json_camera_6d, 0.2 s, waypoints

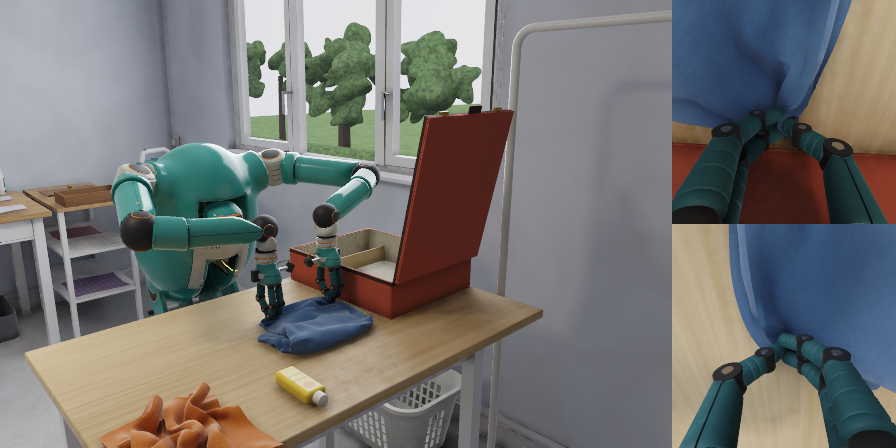R -175 240 1479, 3 98 22, 66 14 -74, 0, tips 0 -6 144, 12 2 144, -12 4 147. L -19 206 1603, 4 98 21, -65 -14 75, 0, tips 0 6 145, 12 -9 146, -12 -6 147. Base. Camera 624, -1 -97 -25
{"right": {"position": [-0.175, 0.240, 1.479], "rotation": [0.752, -0.167, 0.638, 0.659, 0.140, -0.739], "gripper": 0.000, "thumb": [0.000, -0.006, 0.144], "index": [0.012, 0.002, 0.144], "middle": [-0.012, 0.004, 0.147]}, "left": {"position": [-0.019, 0.206, 1.603], "rotation": [-0.757, 0.169, -0.631, -0.652, -0.135, 0.746], "gripper": 0.000, "thumb": [0.000, 0.006, 0.145], "index": [0.012, -0.009, 0.146], "middle": [-0.012, -0.006, 0.147]}, "base": [0.000, 0.000, 0.000]}

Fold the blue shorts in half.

{"right": {"position": [-0.176, 0.244, 1.481], "rotation": [0.752, -0.176, 0.636, 0.658, 0.142, -0.739], "gripper": 0.000, "thumb": [0.000, 0.018, 0.129], "index": [0.012, -0.013, 0.136], "middle": [-0.012, -0.018, 0.134]}, "left": {"position": [-0.021, 0.210, 1.606], "rotation": [-0.752, 0.178, -0.634, -0.657, -0.135, 0.742], "gripper": 0.000, "thumb": [0.000, -0.022, 0.128], "index": [0.012, 0.013, 0.135], "middle": [-0.012, 0.018, 0.134]}, "base": [0.000, 0.000, -0.001]}
